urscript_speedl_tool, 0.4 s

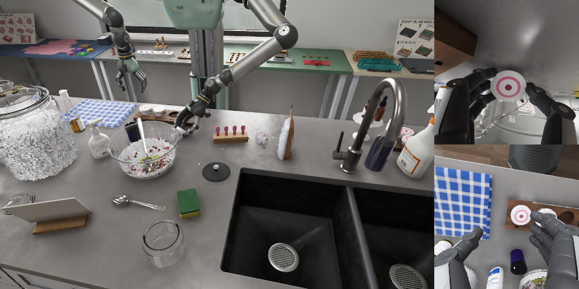R -422 540 1154, 0 100 0, 100 0 1, 78, tips 0 -50 145, 23 46 147, 0 46 147, -23 47 147. L -171 654 954, -59 67 -45, 60 0 -80, 54, tips 0 39 144, 23 -24 146, 0 -32 146, -23 -23 146. Base. Camera 1597, -2 62 79, 100 3 0

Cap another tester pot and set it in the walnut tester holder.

speedl(in_tool([0.000, 0.000, 0.000, 0.00, 0.00, 0.00]), a=5) # right
rq_move(96) # right
set_thumb([0.000, 0.000, 0.000]) # right
set_index([0.000, 0.000, 0.000]) # right
set_middle([0.000, 0.000, 0.000]) # right
set_ring([0.000, 0.000, 0.000]) # right
speedl(in_tool([-0.014, 0.000, -0.064, 0.00, 0.00, 0.00]), a=5) # left
rq_move(176) # left
set_thumb([0.000, 0.000, 0.000]) # left
set_index([0.000, 0.000, 0.000]) # left
set_middle([0.000, 0.000, 0.000]) # left
set_ring([0.000, 0.000, 0.000]) # left
set_base([0.000, 0.000, 0.000])
